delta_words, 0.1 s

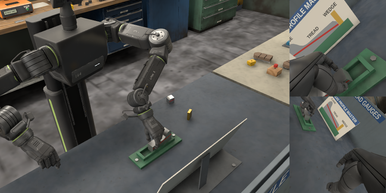R -344 655 568, 0 100 1, 94 0 -35, 27, tips 13 12 105, 12 67 106, 5 37 62, -8 34 55, -18 33 50. L -3 764 746, 0 100 0, -65 1 76, 15, tips 14 -19 105, 14 -56 105, 6 -38 53, -8 -36 47, -18 -35 43. Base. Camera 806, -3 57 82, 100 5 0

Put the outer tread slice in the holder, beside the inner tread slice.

R right 0 tipaway 0 open 1t500500500i500500500m500500499r500500500l500500500 L right 1 down 2 away 1 tipaway 0 close 15t501483496i502516495m500500501r500501501l500500500 B500500500
